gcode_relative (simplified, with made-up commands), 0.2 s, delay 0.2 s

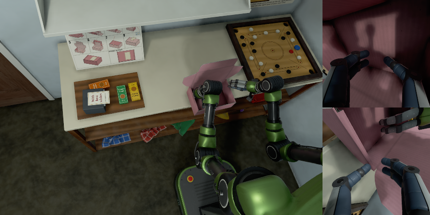R 588 -118 864, 52 60 -60, 13 65 75, 23, tips 0 -21 145, 12 19 146, -12 20 146. L 584 35 790, 14 -47 -87, 24 87 -43, 31, tips 0 25 146, 12 -23 146, -12 -23 147. Base. Camera 166 510 1900, 34 -17 -93, -24 -97 9

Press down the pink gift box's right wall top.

T1 G91 G1 X3.8 Y-0.1 Z4.4 A8.0 B4.0 C-1.9 S24.0
T1 M100 (thumb) 0.0 -1.0 0.0
T2 G91 G1 X0.0 Y0.0 Z0.0 A0.0 B0.0 C0.0 S52.3
